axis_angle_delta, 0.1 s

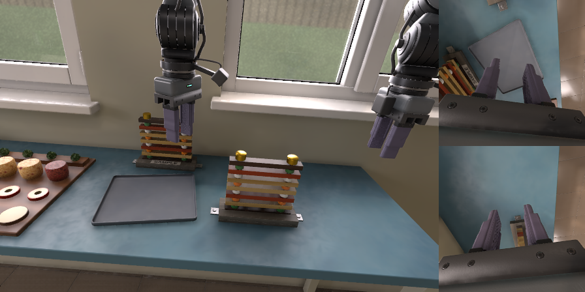R 276 -248 224, 0 0 -100, -100 -1 0, 38. L 276 202 224, 0 0 -100, -89 46 0, 38. Base. Camera -188 110 429, 89 0 -45, 4 -100 6

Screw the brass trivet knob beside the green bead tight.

done
